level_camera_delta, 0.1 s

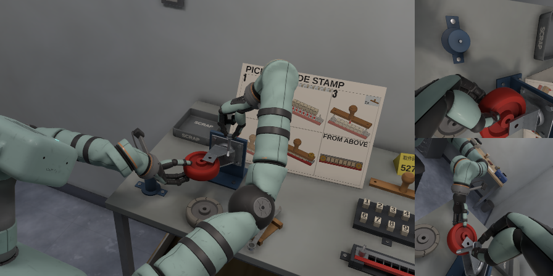R 75 598 816, 0 100 0, -90 0 44, 2, tips 13 29 104, 14 50 105, 6 37 53. L -30 733 834, 93 7 36, 12 -99 -12, 23, tips 17 -22 104, 16 -59 105, 4 -57 105. Base. Camera 1682, 2 60 80, 100 -3 0

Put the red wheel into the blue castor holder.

R500500500500500500498t501510497i501491497m500500500 L506500502500500500485t501468485i501526490m500513495 B500500500
